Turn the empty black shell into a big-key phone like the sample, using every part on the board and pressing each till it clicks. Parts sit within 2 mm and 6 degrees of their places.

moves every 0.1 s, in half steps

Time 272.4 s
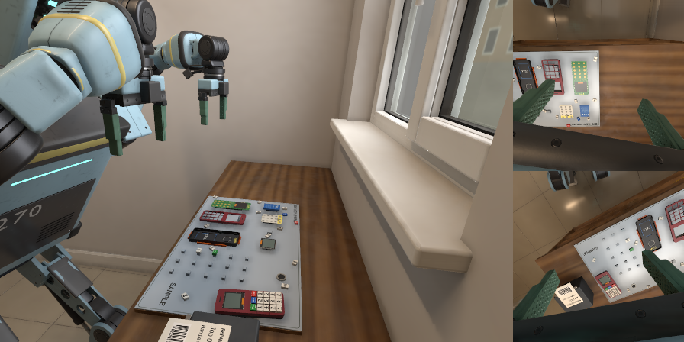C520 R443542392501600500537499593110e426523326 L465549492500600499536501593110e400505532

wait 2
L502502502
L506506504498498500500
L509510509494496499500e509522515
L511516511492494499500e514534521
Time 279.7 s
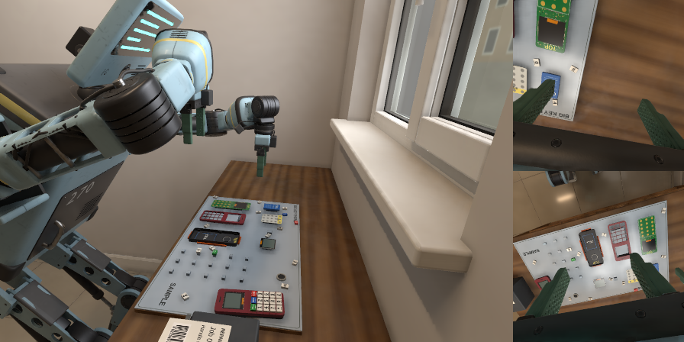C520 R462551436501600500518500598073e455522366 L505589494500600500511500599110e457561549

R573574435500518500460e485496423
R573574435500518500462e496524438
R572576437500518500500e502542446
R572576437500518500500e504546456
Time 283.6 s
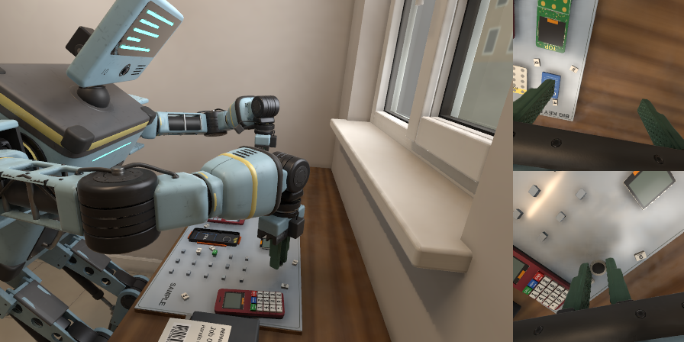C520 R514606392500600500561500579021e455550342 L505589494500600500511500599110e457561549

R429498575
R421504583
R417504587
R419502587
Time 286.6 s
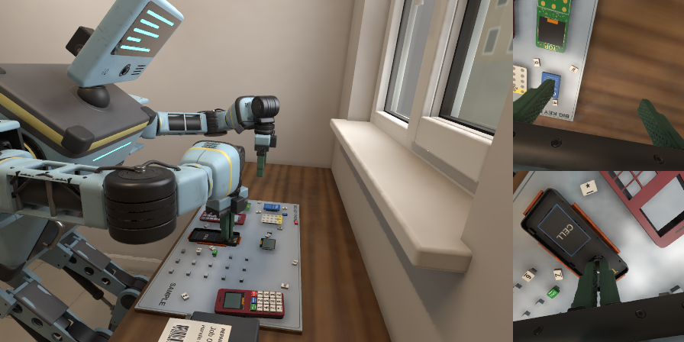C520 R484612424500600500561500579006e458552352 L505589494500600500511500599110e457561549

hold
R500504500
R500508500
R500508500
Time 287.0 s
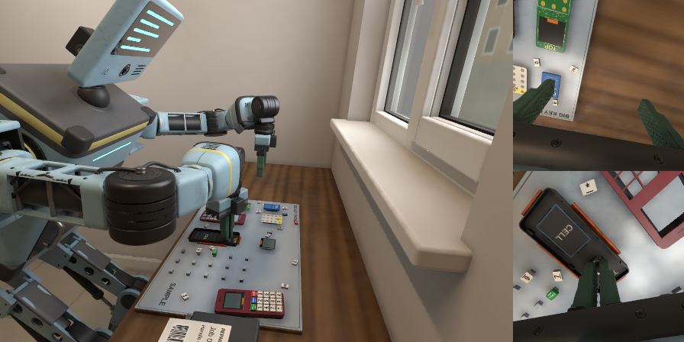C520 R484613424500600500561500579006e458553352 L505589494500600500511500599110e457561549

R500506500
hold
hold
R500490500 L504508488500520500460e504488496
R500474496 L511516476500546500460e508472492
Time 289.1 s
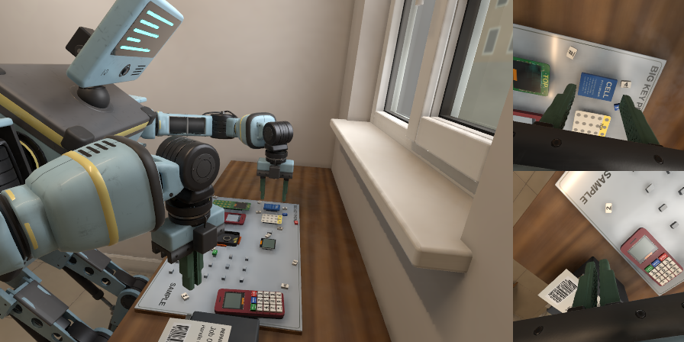C520 R475592355501600500561499579006e419546302 L515605470500600500599500487058e468559531

hold
hold
L498518500
L496534498
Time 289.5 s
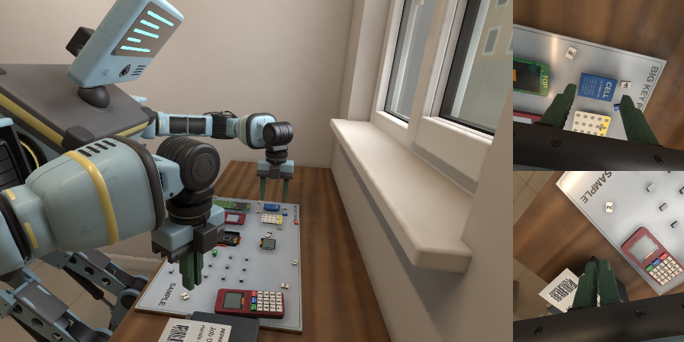C520 R475591355501600500561500579006e419546302 L515607470501600500599499487058e468560531

L496534500
L500522500
L500514500
hold
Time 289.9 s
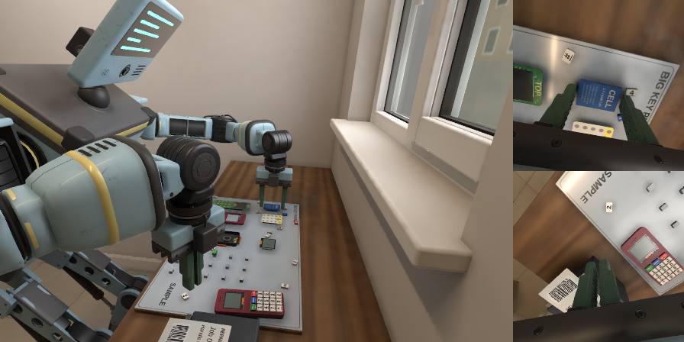C520 R475591355501600500561500579006e419546302 L515612470500600500599500487058e467563531

hold
L500500500500498500486
hold
hold
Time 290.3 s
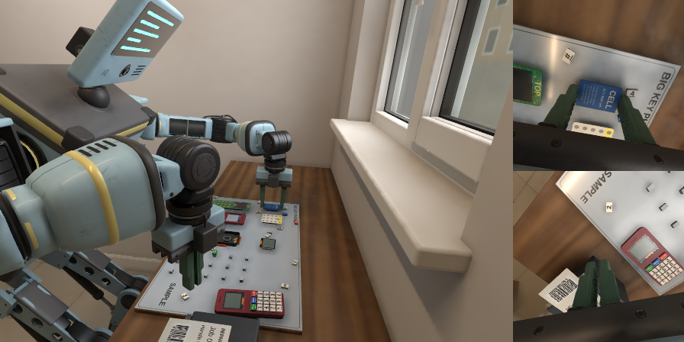C520 R475591355501600500561500579006e419546302 L515613470500600500599500488052e467563531

hold
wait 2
L500482500500500500490
L498464498
L485464483
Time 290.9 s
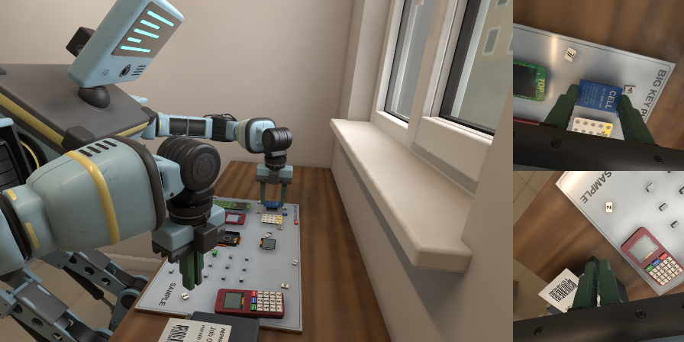C520 R475592355501600500561500579006e419546302 L515609470501600500599499488052e467562531

L463480467e504486492
L440490444
L421496425
L413502417
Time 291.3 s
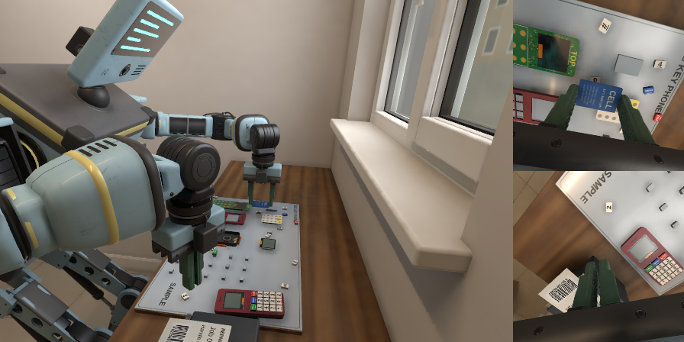C520 R475592355501600500561500579006e419545302 L503606459501600500599499488052e469560528

L411502415
L411502415
L411500415e514502438
L411500417e512500434
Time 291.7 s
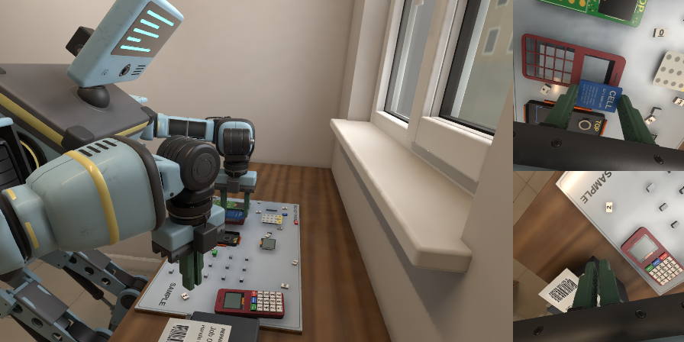C520 R475591355501600500561500579006e419545302 L484606441501600500599499488052e472562517

L413500419e511500428
L430502435
L454500454
L477500477
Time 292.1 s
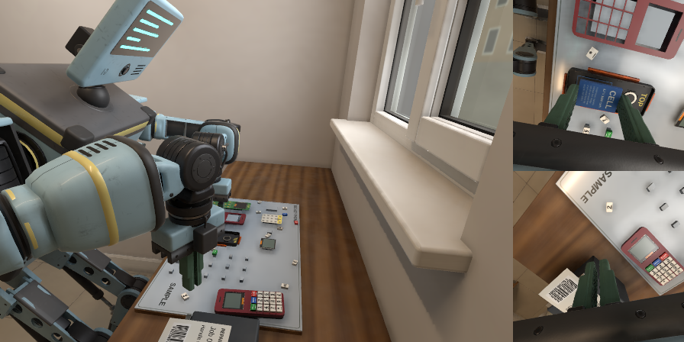C520 R475592355501600500561500579006e419545302 L469607427501600500599499488052e473562503

hold
L500500500
hold
L500502500
L500518500498502500500
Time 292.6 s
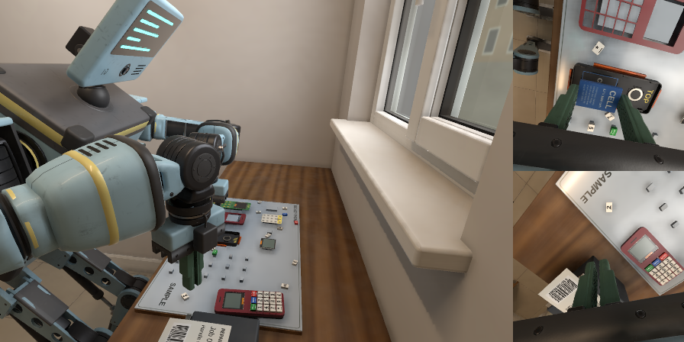C520 R475592355501600500561500579006e419545302 L468607426500600500599500488052e473563502

L500534502
L500534502
L500524500
L500514500
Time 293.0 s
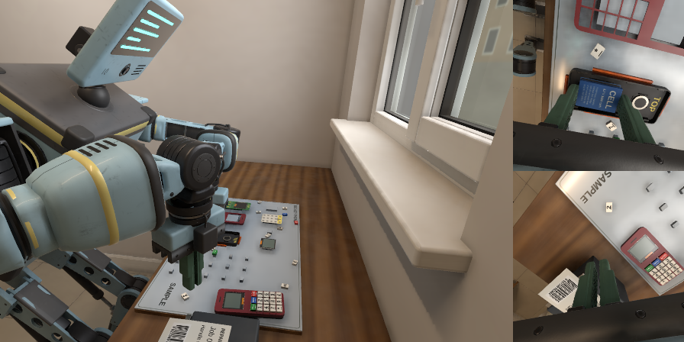C520 R475592355501600500561500579006e419545302 L468612426500600499599500487052e473566503

L500506500500500500514
L502502500500500500504
L500500500
L498494500
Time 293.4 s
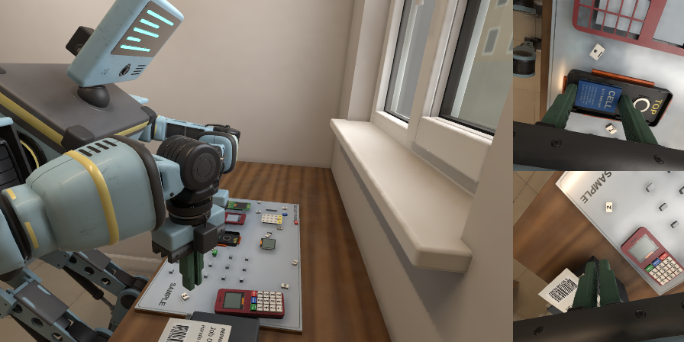C520 R475592355501600500561500579006e419545302 L468614426500600499599500487056e473567503

L500488500
L502490500
L500496500
hold
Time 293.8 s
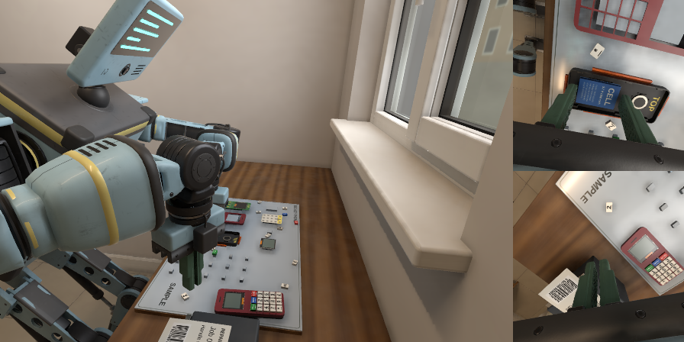C520 R475592355501600500561500579006e419545302 L468612426500600499599500487056e473566503

hold
L500500500500500500460
L500500500500500500460
L500500500500500500460
L500500500500500500474
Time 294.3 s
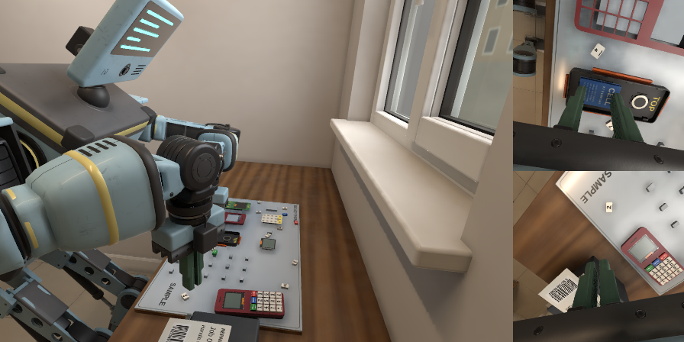C520 R475592355501600500561500579006e419545302 L468612426500600499599500487026e473566503

hold
hold
hold
L500504500
L500508500502500500500
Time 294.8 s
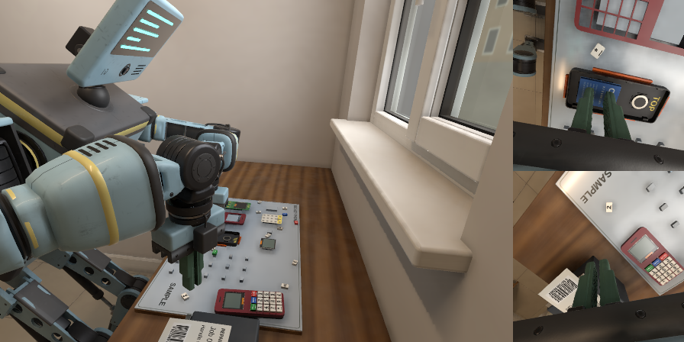C520 R475592355501600500561500579006e419545302 L468612426500600499599500487014e473566503

L500510500
L500506500
L500504500
L500504500
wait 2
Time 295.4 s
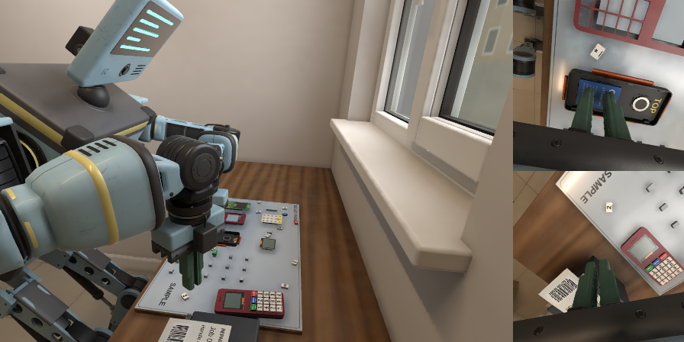C520 R475591355501600500561500579006e419545302 L468613426500600500599500487014e473566503

L500490500
L500478504500496500500
L505474520500480500500
L512480544500458500540
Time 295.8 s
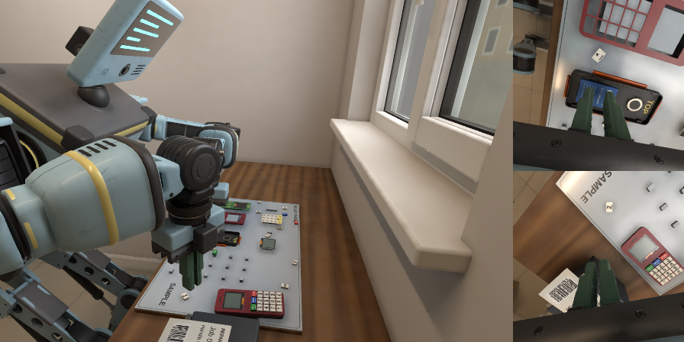C520 R475592355501600500561500579006e419545302 L468609429500600500600500497014e473565504

L523488575500428500540e493492576
L530494599500404500540
L534494611500394502528
L534494613500392502500
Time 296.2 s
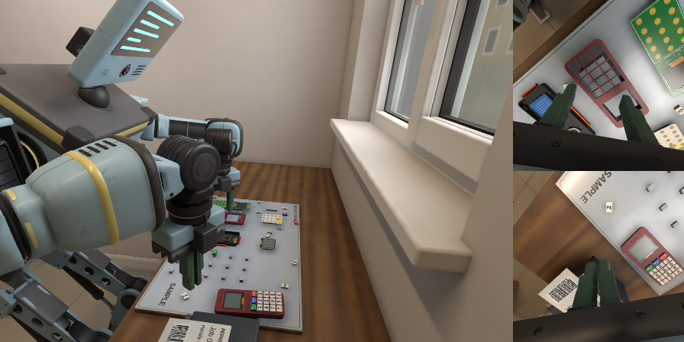C520 R475591355501600500561500579006e419546302 L475608450500600499578500562058e470565524

L532496611502392500500
L530496609502394500500e456492592
L525496587502416500500e461492575
L518496559500442500500e472492547
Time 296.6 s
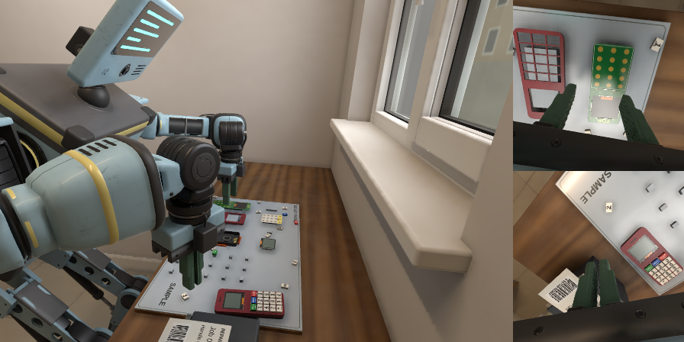C520 R475591355501600500561500579006e419545302 L480607470500600500521500598058e461564543

L509498528500470500500
L504500510
hold
hold
L498518498
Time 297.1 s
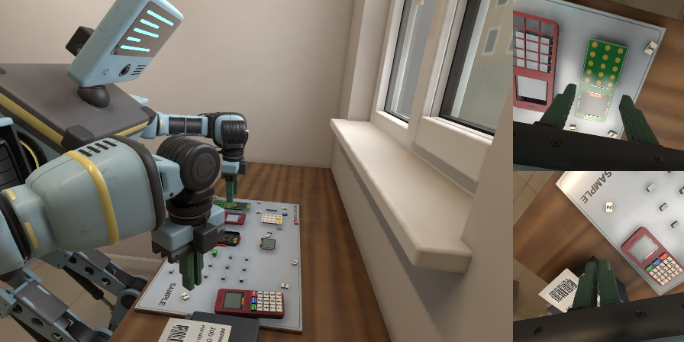C520 R475592355501600500561500579006e419545302 L481607473500600500513500599058e459563546

L496532498502500500500
L498532498
L500524500
L500514500
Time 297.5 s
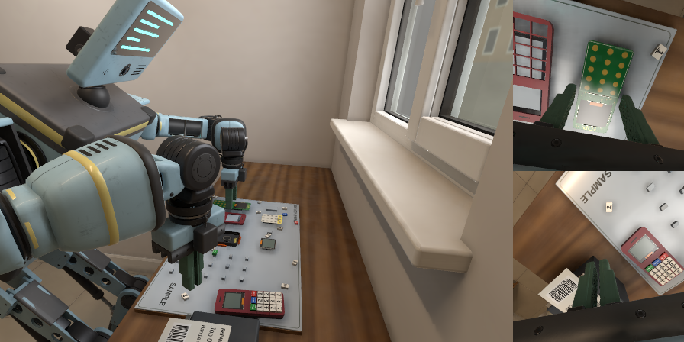C520 R475592355501600500561500579006e419545302 L481613472500600501513499599058e459566546

L500506500
hold
hold
L500500500500500500486
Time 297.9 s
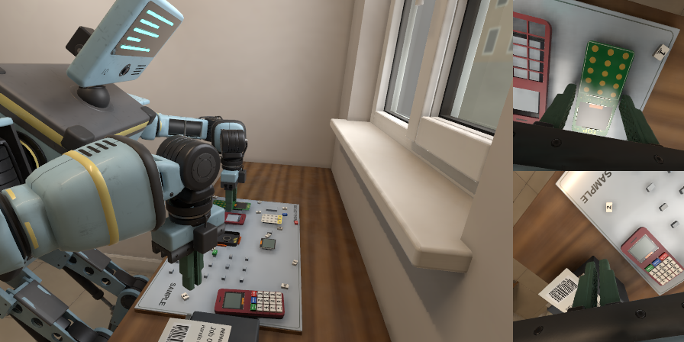C520 R475592355501600500561500579006e419545302 L481613472500600501513499599058e459567546

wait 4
L500500500500500500490
hold
hold
L500478500
